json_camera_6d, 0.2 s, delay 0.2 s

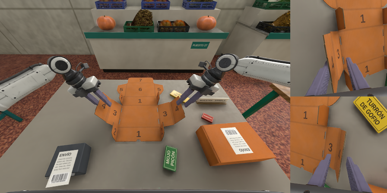R 202 38 549, -38 62 68, 92 25 29, 41. L -215 45 549, 37 62 69, 93 -26 -27, 41. Base. Head 0 48. Camera 555, 0 -67 -74
{"right": {"position": [0.202, 0.038, 0.549], "rotation": [-0.008, -0.739, 0.673, 0.924, 0.253, 0.289], "gripper": 0.041}, "left": {"position": [-0.215, 0.045, 0.549], "rotation": [-0.007, -0.740, 0.672, 0.927, -0.256, -0.273], "gripper": 0.041}, "base": [0.000, 0.000, 0.000], "head": [0.001, 0.836]}

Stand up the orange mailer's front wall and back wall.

{"right": {"position": [0.209, 0.018, 0.528], "rotation": [-0.009, -0.739, 0.674, 0.948, 0.209, 0.241], "gripper": 0.101}, "left": {"position": [-0.227, 0.030, 0.532], "rotation": [0.155, -0.762, 0.629, 0.931, -0.101, -0.351], "gripper": 0.041}, "base": [0.000, 0.000, 0.000], "head": [0.001, 0.836]}
